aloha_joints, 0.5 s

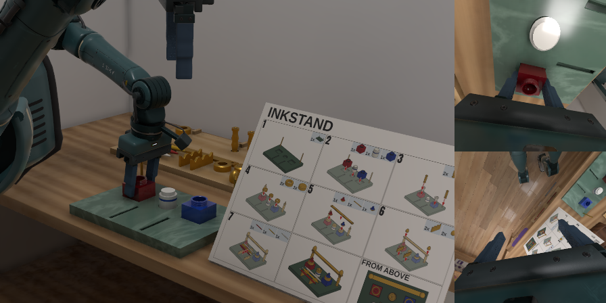R joints 147 33 -105 103 -41 98 -114, 332 -117 401, 0 0 -100, 0 100 0, 110. L joints 103 75 -123 128 -100 82 5, 307 335 43, -11 13 -98, -75 -66 -1, 48. Torso joints 376. Base. Camera 213 -1132 613, 17 93 -32, 98 -17 3
[1.798, 1.316, -2.140, 2.240, -1.739, 1.437, 0.080, 0.43, 2.563, 0.580, -1.841, 1.796, -0.714, 1.704, -1.983, 1.00, 0.376, 0.000, 0.000, 0.000]

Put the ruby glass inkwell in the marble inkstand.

[1.797, 1.317, -2.139, 2.240, -1.740, 1.436, 0.079, 0.56, 2.563, 0.580, -1.841, 1.796, -0.713, 1.704, -1.983, 1.00, 0.377, 0.000, 0.000, 0.000]
